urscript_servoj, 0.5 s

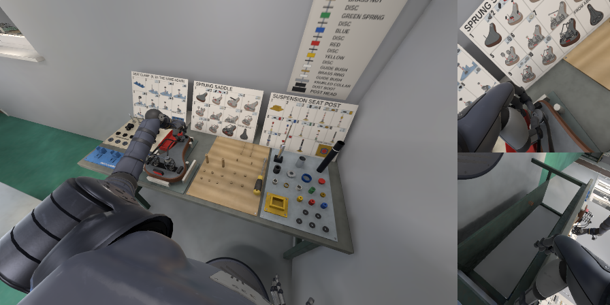R joints -50 12 -5 100 125 -31 135, 229 -164 703, 95 -2 -30, -5 98 -22, 96, tips 15 -12 123, 21 106 124, 4 106 125, -13 107 122, -28 104 102. L joints 12 44 18 74 47 -66 -17, 519 593 864, 0 0 -100, -99 -14 0, 4, tips 18 -33 106, 18 -60 108, 7 -43 68, -9 -40 60, -21 -40 54. Torso joints 740. Head 32 49. Camera 117 41 1449, 56 35 -75, 52 -85 0
servoj([-0.8718, 0.2083, -0.0884, 1.7368, 2.1855, -0.5440, 2.3502]) # right
rq_move(0) # right
set_thumb([0.015, -0.012, 0.123]) # right
set_index([0.021, 0.106, 0.124]) # right
set_middle([0.004, 0.106, 0.125]) # right
set_ring([-0.013, 0.107, 0.122]) # right
set_little([-0.028, 0.104, 0.102]) # right
servoj([0.2091, 0.7602, 0.3122, 1.2933, 0.8177, -1.1454, -0.3039]) # left
rq_move(245) # left
set_thumb([0.018, -0.033, 0.106]) # left
set_index([0.018, -0.060, 0.108]) # left
set_middle([0.007, -0.043, 0.068]) # left
set_ring([-0.009, -0.040, 0.060]) # left
set_little([-0.021, -0.040, 0.054]) # left
set_torso([0.740])
set_head([0.5509, 0.8494])

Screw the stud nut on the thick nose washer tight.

servoj([-0.8708, 0.2067, -0.0884, 1.7348, 2.1854, -0.5444, 2.3486]) # right
servoj([0.3358, 0.5253, 0.2769, 1.4070, -0.0885, -1.4403, 0.8259]) # left
rq_move(255) # left
set_thumb([0.018, -0.038, 0.107]) # left
set_index([0.019, -0.056, 0.108]) # left
set_middle([0.006, -0.043, 0.074]) # left
set_ring([-0.010, -0.040, 0.066]) # left
set_little([-0.021, -0.039, 0.059]) # left
